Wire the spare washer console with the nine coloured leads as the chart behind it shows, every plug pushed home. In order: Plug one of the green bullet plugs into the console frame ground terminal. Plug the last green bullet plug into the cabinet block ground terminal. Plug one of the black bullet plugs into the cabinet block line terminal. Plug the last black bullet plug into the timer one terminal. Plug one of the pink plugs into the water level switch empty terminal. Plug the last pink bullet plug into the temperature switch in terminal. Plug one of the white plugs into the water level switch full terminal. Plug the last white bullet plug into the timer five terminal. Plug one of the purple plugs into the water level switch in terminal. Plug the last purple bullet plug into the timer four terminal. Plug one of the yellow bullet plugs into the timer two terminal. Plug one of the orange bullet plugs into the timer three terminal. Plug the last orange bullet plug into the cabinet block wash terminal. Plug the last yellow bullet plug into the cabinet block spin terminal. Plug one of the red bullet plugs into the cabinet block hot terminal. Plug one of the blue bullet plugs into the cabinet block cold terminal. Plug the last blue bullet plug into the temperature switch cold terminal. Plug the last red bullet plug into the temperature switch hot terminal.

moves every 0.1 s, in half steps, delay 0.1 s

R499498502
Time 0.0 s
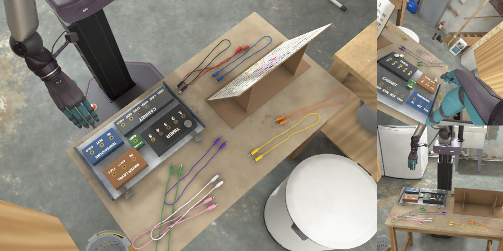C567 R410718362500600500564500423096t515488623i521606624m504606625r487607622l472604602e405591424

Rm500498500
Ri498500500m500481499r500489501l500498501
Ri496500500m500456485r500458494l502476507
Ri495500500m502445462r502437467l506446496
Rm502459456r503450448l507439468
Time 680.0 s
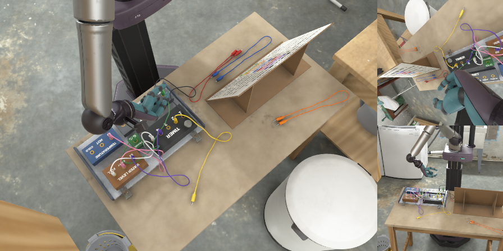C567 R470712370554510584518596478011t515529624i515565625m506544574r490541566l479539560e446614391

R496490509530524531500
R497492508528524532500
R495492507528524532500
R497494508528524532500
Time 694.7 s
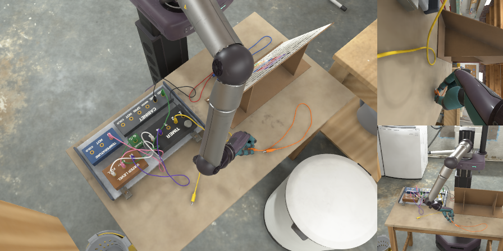C567 R539786348570571490520494598000t514537625i516559626m507544567r490541561l479540555e516671365

R472500478
R483500486
hold
hold
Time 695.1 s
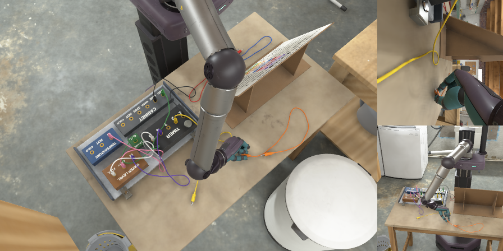C567 R534786343570571488523494597000t514537625i516559626m507544567r490541561l479540555e512673363

R499498502
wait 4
R500498503
hold
hold
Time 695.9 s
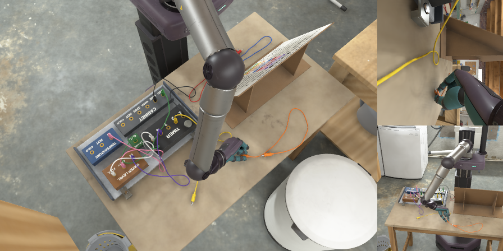C567 R534786343569571487523494597000t514537625i516559626m507544567r490541561l479540555e511673363

hold
Rt501506499i501495499
Rt500502500i500498500
Rt500499500i500501500
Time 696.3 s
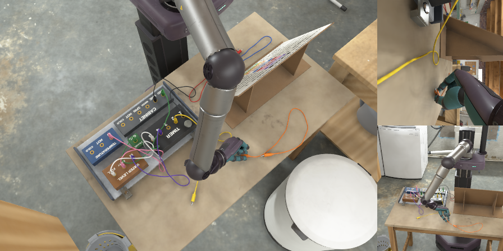C567 R534786343569571487523494597000t514537625i516560627m507544567r490541561l479540555e512673363

Rt500496499i499503499
Rt500495499i499505499
Rt501491499i499507499m500500502r500500502l500500502
Rt501494500i499504500m500501503r500499503l500499503
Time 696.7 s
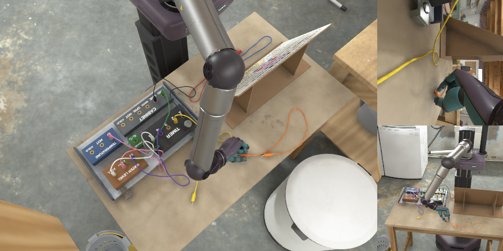C567 R534786343569571487523494597006t513533624i515563626m507544568r490541561l479540555e512673363

Rt501497500i500501500m499501503r500499504l500499504
Ri500499500m499500502
Rm500500502r500500502
Rm500500502
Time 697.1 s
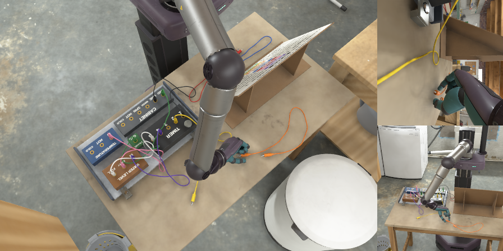C567 R534786343569571487523494597012t514528624i515566626m506544571r490540565l478539559e512673363

Rm500500502r500500501
R496490502m500500502
R486476502
R478454504m500500501
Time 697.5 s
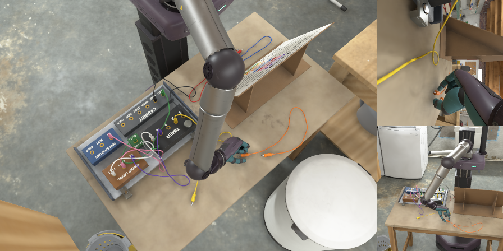C567 R534785343569571487523494597012t514528624i515566626m506544573r490540566l479539559e512672363

R472432505
R475408504e505422506
R478386499e508406513
R483382496496498499500e511400520
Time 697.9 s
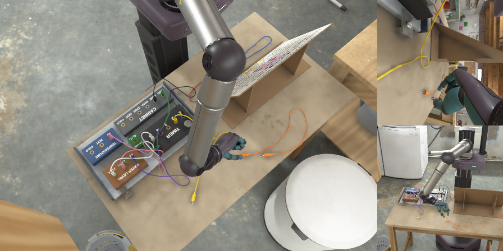C567 R529773344569571487524494597011t514528624i515566626m506544574r490540566l479539559e511663363

R485394490489494502500e511410522
R488420486478488504500
R490446486469482505500
R492464487464478506500
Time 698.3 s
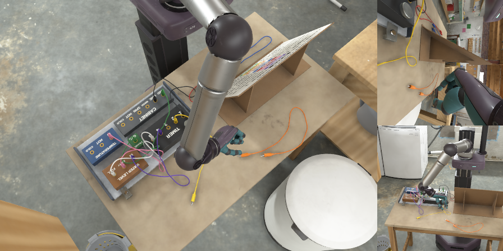C567 R527757341569571484520503598011t514528624i515566626m506544574r490540566l479539559e513647367

R492474487461476507500
R492478487458474507500
R490480486458472507500
R492482484460472508500
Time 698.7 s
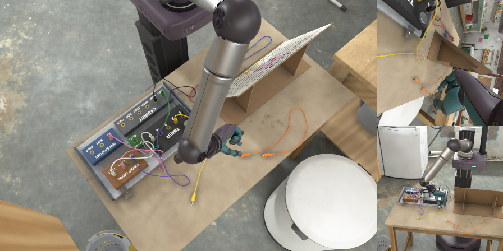C567 R526752339569569478505526596011t514528624i515566626m506544574r490540566l479539559e517639371

R490484483460472508500
R490484483460472508500
R491484481461470510500
R491484481461470510500
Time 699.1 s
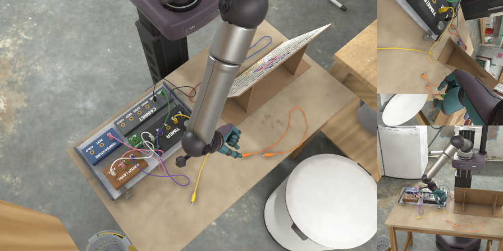C567 R524749335570566473488548587011t514528624i515566626m506544574r490540566l479539559e520633375

R492484480463470511500e523478526
R492484480463468511500
R492482480463468511500
R491482479463468511500
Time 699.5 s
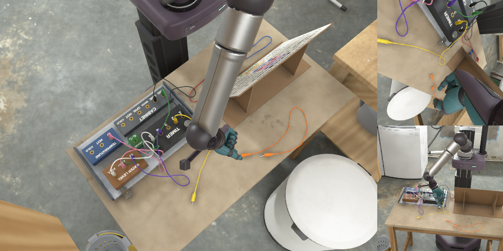C567 R523747332571564472470564571011t514528624i515566626m506544574r490540566l479539559e523628380

R491480479465468512500
R493480478465468512500
R496480478466466513500
R496480478465466515500
